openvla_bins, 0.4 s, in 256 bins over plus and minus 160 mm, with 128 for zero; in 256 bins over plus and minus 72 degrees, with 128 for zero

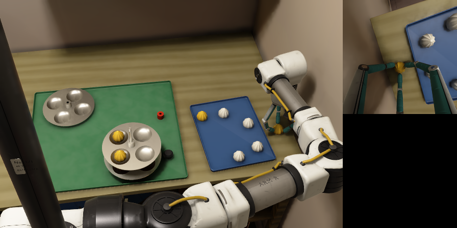R 362 44 1455, 8 62 78, -82 -41 40, 33, tips 0 -24 198, 19 11 198, -20 12 198. Base. Camera 1164, 1 -65 -76

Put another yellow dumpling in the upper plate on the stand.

129 129 129 128 128 128 55 128 128 128 128 127 128 128 127 128 128 128 128
